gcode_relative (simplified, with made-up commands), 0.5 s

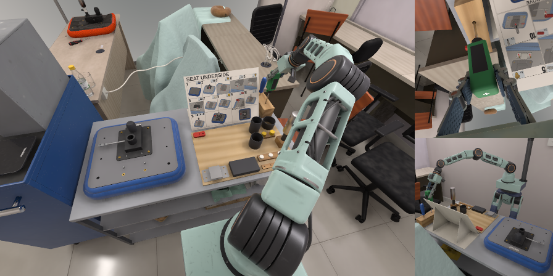R 728 -423 249, 59 -1 -81, 0 100 -1, 41. Base. Camera -6 117 773, 61 -14 -78, -23 -97 0

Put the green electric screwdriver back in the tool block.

G91 G1 X-0.3 Y0.0 Z-3.0 A0.0 B0.0 C0.0 S31.7
